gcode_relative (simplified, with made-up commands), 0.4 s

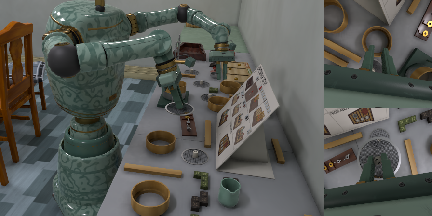R 568 -213 201, 38 8 -92, 20 -98 0, 17. L 598 260 154, 22 -31 -92, -82 -57 0, 18. Base. Camera 866 -1056 618, -36 82 -44, 91 42 4

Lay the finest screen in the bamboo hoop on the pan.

T1 G91 G1 X0.0 Y0.0 Z0.0 A0.0 B0.0 C0.0 S0.0
M100 (base) -41.3 87.8 -9.2
